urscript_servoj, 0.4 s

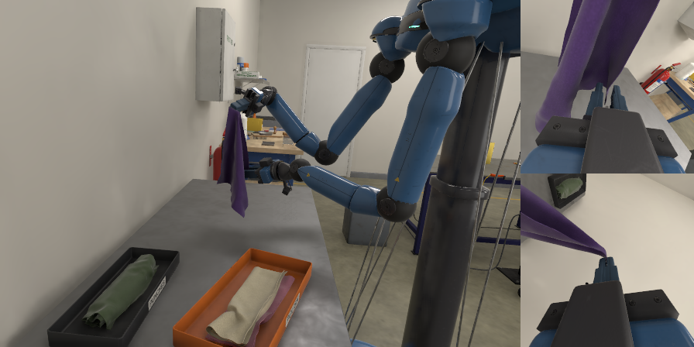R joints 16 23 113 73 -89 -166, 593 -139 408, 47 86 -19, -40 40 82, 2. L joints -42 2 98 -20 -24 38, 537 -153 178, 81 -54 -22, -47 -83 30, 18. Torso joints 756. Base. Camera 414 1003 469, 7 -97 -24, -100 -8 5
servoj([0.2765, 0.4016, 1.9635, 1.2804, -1.5597, -2.8993]) # right
rq_move(250) # right
servoj([-0.7316, 0.0410, 1.7057, -0.3482, -0.4246, 0.6628]) # left
rq_move(206) # left
set_torso([0.756])
set_base([0.000, 0.000, 0.0000])

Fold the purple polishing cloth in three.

servoj([0.2768, 0.4016, 1.9626, 1.2820, -1.5594, -2.8995]) # right
rq_move(254) # right
rq_move(255) # left
set_base([0.000, 0.000, 0.0001])
